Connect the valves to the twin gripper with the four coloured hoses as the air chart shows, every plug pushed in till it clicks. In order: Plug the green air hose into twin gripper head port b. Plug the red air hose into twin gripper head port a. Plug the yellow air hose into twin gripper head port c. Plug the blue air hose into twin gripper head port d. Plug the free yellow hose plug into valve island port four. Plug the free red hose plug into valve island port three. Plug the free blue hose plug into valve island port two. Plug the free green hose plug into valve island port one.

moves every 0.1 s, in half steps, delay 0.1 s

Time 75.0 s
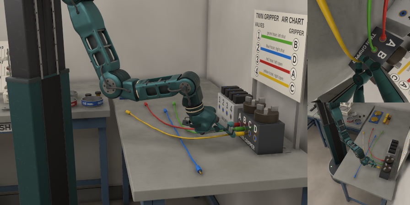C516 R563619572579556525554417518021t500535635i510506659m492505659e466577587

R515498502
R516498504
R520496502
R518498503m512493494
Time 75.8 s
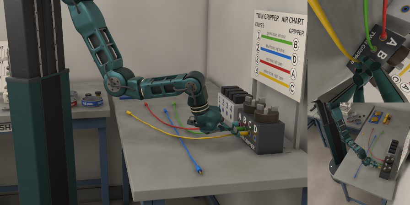C516 R566619573578557525554418518020t500535635i510506659m493504658e470576587

R529494506m513493494
R535492506i487493494
R540492507i487492493
R545490509
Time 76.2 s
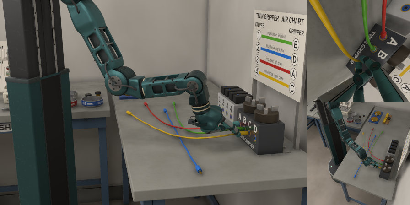C516 R567619573578558525555418518020t500535635i510506659m493504658e472575586

R545492509
R541488511
Ri492495496m508495496
R536490510
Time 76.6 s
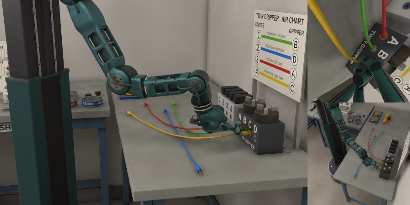C516 R569619573577559525556419518019t500535635i510506658m493504658e474574586

R528492508
R514494506
R499498504
R488498502m506496497
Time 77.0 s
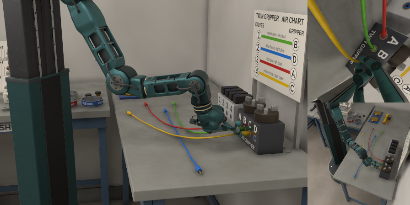C516 R568619573578558525555419518020t500535635i510506658m493504658e473575586

R479500500
R481500500
R487500498
hold
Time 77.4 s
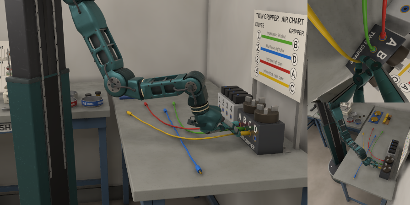C516 R567619573579556525553417518021t500535635i510506658m491505659e469576587

hold
Ri506503500m494503501
hold
Ri506503500m494503501
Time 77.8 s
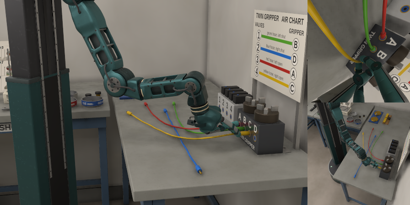C516 R566619573579556525553417518023t500535635i511507658m490506659e469576587

R496498501i506503500m494503500
R501500502i506503500m494503500
Ri506503500m494503500
Ri506503499m494503500
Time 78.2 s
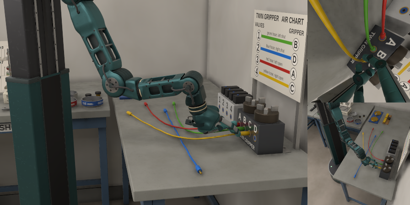C516 R565619573579556525554417518034t500535635i518511658m483510659e469577587

Ri506503499m494503500
Ri503502499m494503499
R500500500i499500498m494503499
Ri497498498
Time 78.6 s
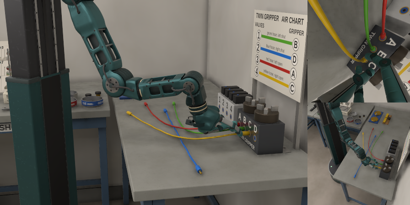C516 R565619573579556525554417518044t500535635i524514657m477513659e469577587

Ri497498498m499500498
Ri495497503m507496502
R498498501500506500500i494496506m510494503
R496494501500512500500
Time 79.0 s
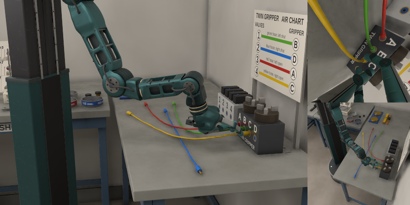C516 R565619573579557525554417518043t500535635i521512656m475515658e469577587

R492488502500522500500
R490484503501532502500i498499501m505497500
R485480500501538502500i499499500
R482480497500538500500m501499500
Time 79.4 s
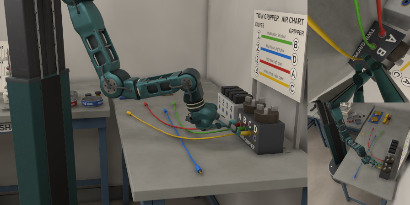C516 R564617573581557513556418510033t500535635i517510662m483510661e466578590

R478480490500538500500
R474482485500538500500
R470486478500538500500
R469492474501538502500
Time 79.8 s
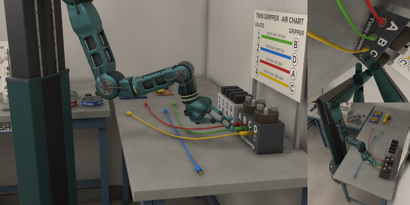C516 R560613570581557490557418494031t500535635i516509661m485509661e461580593

R468494472501538502500
R470496471500538500500
R470498469500538500500
R470500469502538501500
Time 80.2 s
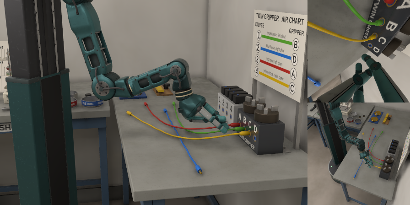C516 R553611564575558469554418478031t500535635i516509661m485509661e457581595

R470500469501538502500
R472502471500538500500
R472504469500538500500
R474504468500538500500
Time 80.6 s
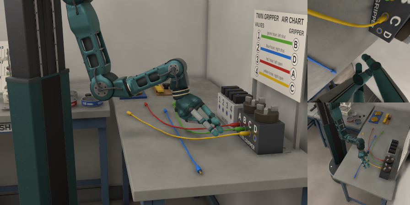C516 R546611557564558450546419464031t500535635i516509661m485509661e456582595

R473504466501538502500
R476506468502538501500
R475508466500538500500
R476510468500538500500
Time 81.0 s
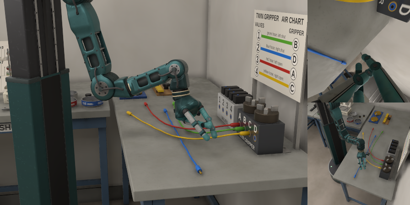C516 R540612550548559435535419452031t500535635i516509661m485509661e457581595

R476510470500538500500
R479510471502538501500
R482510474502538501500
R487510477500538500500
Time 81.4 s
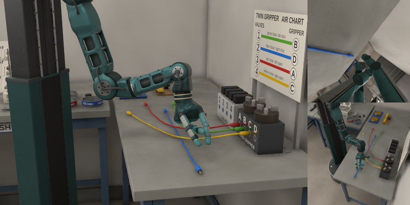C516 R535615543528560425520420444031t500535635i516509661m485509661e460581594

R490510480500534500500
R493510485500530500500
R495508491502524499500
R498504494502516499500
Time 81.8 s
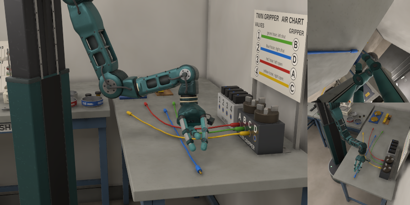C516 R532617539508560420506420441031t500535635i516509661m485509661e465579592

hold
hold
hold
R500510500500500500500
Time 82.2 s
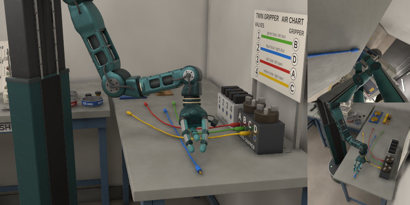C516 R531617538503560420502420440031t500535635i516509661m485509661e467578592

R500522500498502501500
R500528500
R501528502500502500500
R501532502
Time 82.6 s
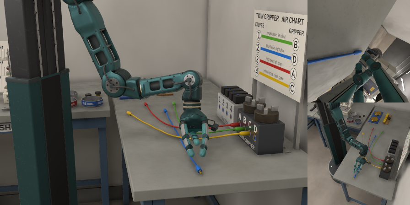C516 R531622538502560420501420440031t500535635i516509661m485509661e467578592

R500534500500502500500
R500528500
R500522500
R500516500
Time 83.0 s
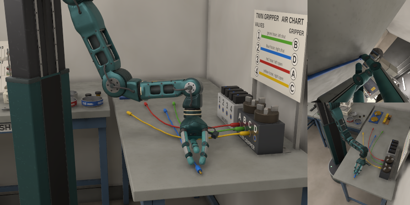C516 R531628538501560420501420440031t500535635i516509661m485509661e467578592

R500512500
hold
R500502500
hold
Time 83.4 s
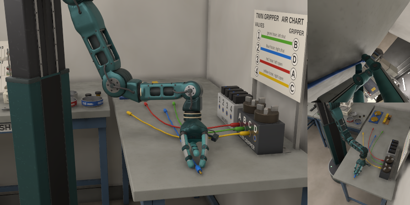C516 R531630538501560420501420440031t500535635i516509661m485509661e468578592

hold
Ri506503500m494503500
Ri498499499m501499499
Ri489494496m511494496
Ri486492495m514492495
Ri487492494m514492494
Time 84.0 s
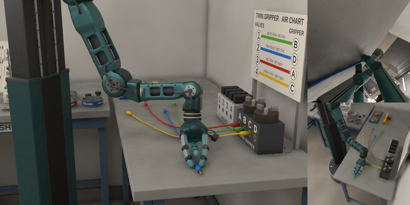C516 R531630538501560420500420440025t500535635i512507659m488507659e467578592

Ri487492494m513492494
Ri487492493m513492493
hold
hold
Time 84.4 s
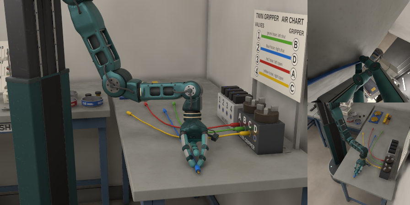C516 R531630538501560420500420440021t500535635i509505658m491505659e467578592

Rm512493494
hold
R498500501501496502500
R496498501501490502500
R496492499500482500500
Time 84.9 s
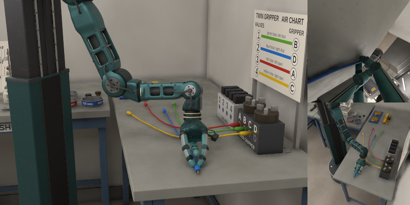C516 R531630538501560420501420440021t500535635i509505658m491505658e467578592

R494486500502470499500
R494478500500462500500
R494474502500460500500
R497470503500460500500
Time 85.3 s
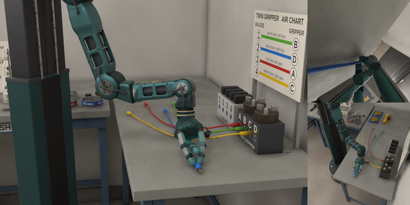C516 R531627538517560422513420441021t500535635i509505658m491505658e460580593

R502466508500460500500
R506464513498460501500
R515462521500460500500
R518466526500460500500
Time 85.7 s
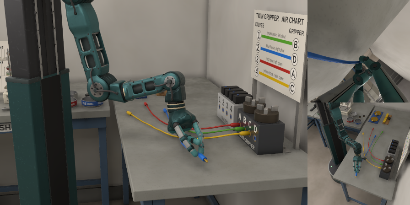C516 R531620540539560430529420447021t500535635i509505658m491505658e453582594

R523472528500460500500
R526480530500460500500
R528484531500460500500
R530490531500460500500
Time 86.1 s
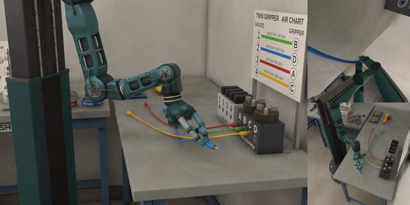C516 R536614546557561444543420458021t500535635i509505658m491505658e452583594

R532496530500460500500
R534502529500460500500
R536506529500460500500
R535510527500458500500
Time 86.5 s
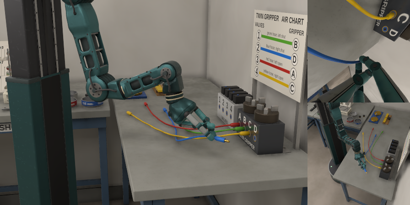C516 R543613553570561463554420472021t500535635i509505658m491505658e454582593

R534514523500458500500
R532514517500460500500
R529514512500460500500
R527512506500460500500
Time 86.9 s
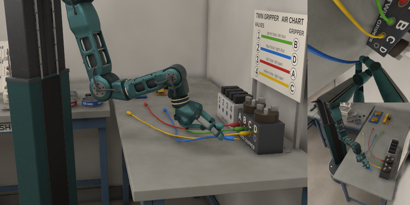C516 R551616559578561485560420489021t500535635i509505658m491505658e457581591

R523512501500460500500
R520510498500462500500
R518508497500464500500
R514504498500470500500
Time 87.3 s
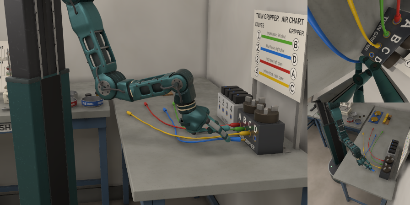C516 R556618560579560508560420506021t500535635i509505658m491505658e463579587

R510502497500480500500
R506500498500490500500
R502500499500496500500
hold
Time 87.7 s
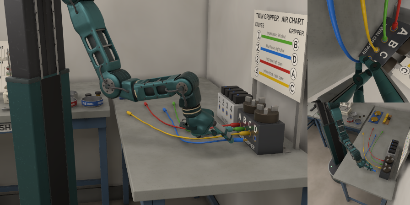C516 R558619560577560520558420515021t500535635i509505658m491505658e467576583

hold
R507500502499496498500
R515502502501492496500
R520502502501492496500
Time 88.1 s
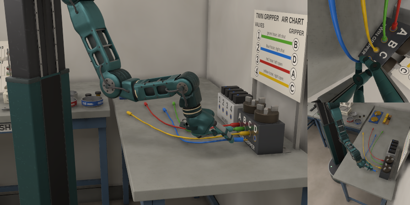C516 R559619560577560521558420517021t500535635i509505658m491505658e467576583

R517500501501494496500
R518498503501496496500
R517500501
R516500504
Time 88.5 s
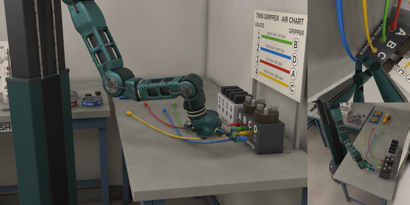C516 R563619560578557525554418519021t500535635i509505658m491505658e470575581

R513500502
R513498502
R515498502
R518498503
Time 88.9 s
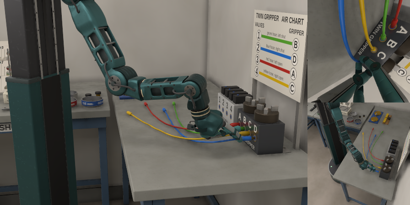C516 R566619561578557525554418519021t500535635i509505658m491505658e472574581

R520498502
R518498503m512493494
hold
R509500503
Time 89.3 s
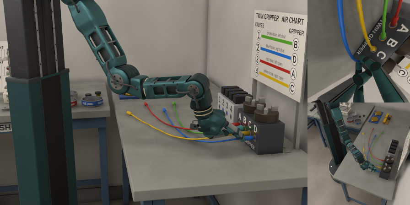C516 R568619561578557525554418519020t500535635i509505658m491505658e474572580

hold
R509498503
R518496505
R527496506
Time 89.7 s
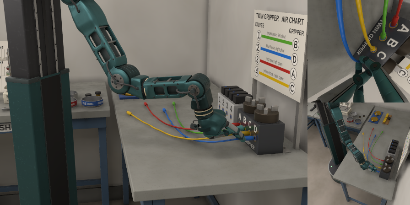C516 R568619561578557525554418519020t500535635i509505658m491505658e475572580

R533494507499498498500
R540492509
R545492509
R543492510
